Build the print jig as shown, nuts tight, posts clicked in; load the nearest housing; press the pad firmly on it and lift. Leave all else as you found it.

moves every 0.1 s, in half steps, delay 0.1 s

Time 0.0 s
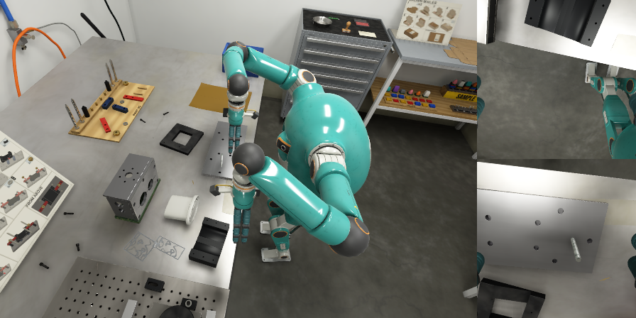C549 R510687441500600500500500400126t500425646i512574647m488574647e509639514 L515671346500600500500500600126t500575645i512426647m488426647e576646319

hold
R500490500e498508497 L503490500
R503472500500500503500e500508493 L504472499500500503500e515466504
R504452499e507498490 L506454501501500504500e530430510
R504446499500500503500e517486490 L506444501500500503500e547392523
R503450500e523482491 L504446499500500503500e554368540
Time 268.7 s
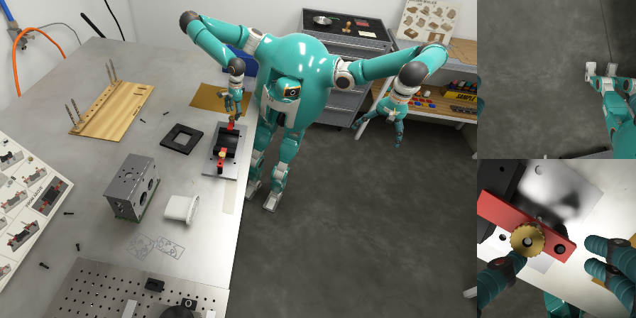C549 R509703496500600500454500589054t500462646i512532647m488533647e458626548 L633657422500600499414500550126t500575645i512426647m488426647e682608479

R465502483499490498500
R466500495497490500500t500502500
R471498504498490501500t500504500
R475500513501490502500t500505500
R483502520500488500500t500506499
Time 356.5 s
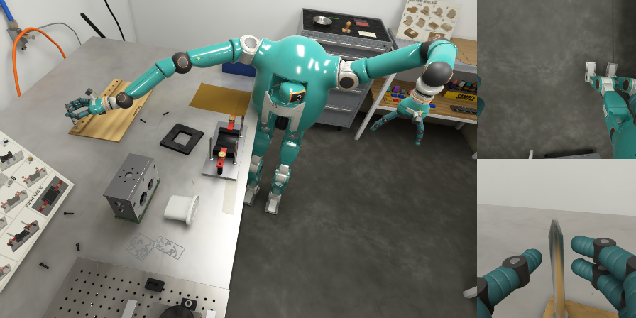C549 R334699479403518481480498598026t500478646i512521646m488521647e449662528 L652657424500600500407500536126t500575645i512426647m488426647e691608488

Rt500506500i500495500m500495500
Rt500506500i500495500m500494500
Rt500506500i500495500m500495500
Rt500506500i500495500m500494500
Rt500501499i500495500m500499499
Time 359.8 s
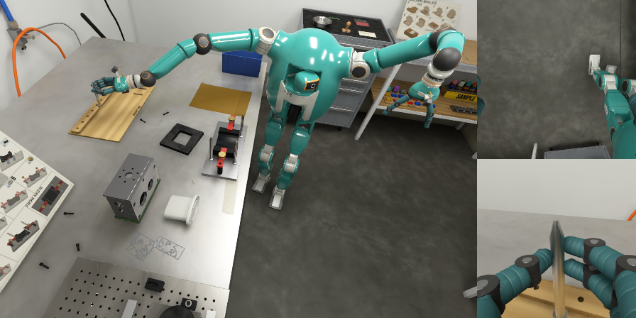C549 R356687508403517482481499598007t500489645i512513646m488513647e469653557 L674657450500600499407500536126t500575645i512426647m488426647e711608512

R496504495
hold
hold
hold
hold
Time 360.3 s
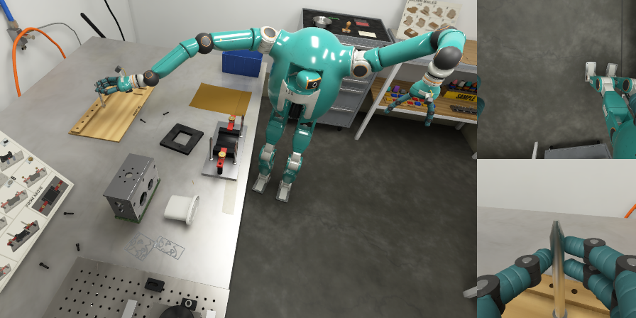C549 R357688509403517482481498598007t500489645i512513646m488513647e472653561 L675657452500600500407500536126t500575645i512426647m488426647e715608516

hold
hold
hold
hold
hold
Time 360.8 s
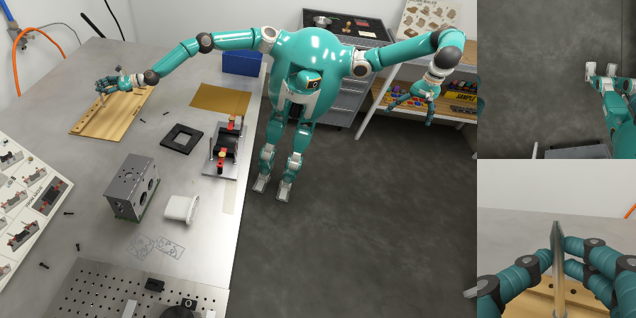C549 R358688509403517482481499598007t500489645i512513646m488513647e472653561 L676657452500600500407500536126t500575645i512426647m488426647e715608516

R528498497500498500500
R556496491500496500500
R581490488500494500500
R598490485500492500500
R605490485500492500500e502444540
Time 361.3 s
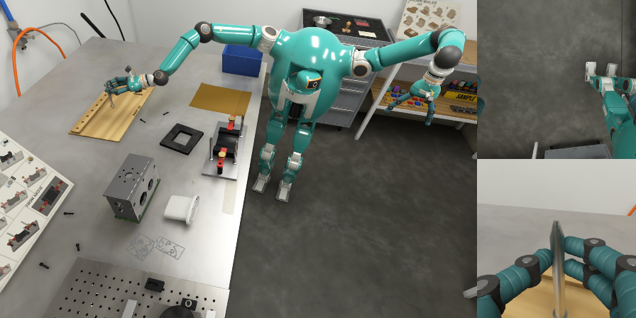C549 R371687507404517478478499597007t500489645i512513646m488513647e470644569 L676657452500600500407500536126t500575645i512426647m488426647e715608516

R607492483502492499500e511438515
R605492485502492499500t500510496i500492496e515438504
R604492486500494500500e516448501
R604492486500494500500e513462501
R605490485500494500500e511468502
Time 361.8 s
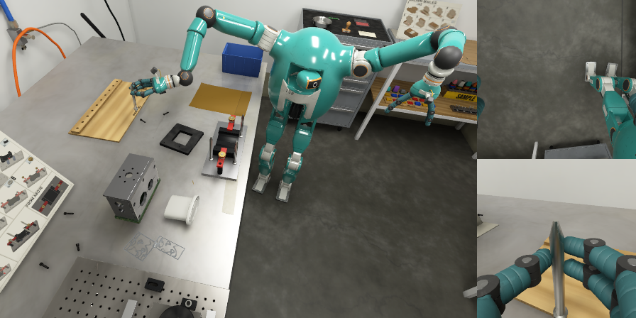C549 R401685502406518471470499595007t500489645i512512646m488513647e473629575 L676657452500600500407500536126t500575645i512426647m488426647e715608516

R604492486502492499500
R605494485502492499500
R605490485500494500500e498504504
R607492483500494500500e493520500
R605494485502492499500e494520495
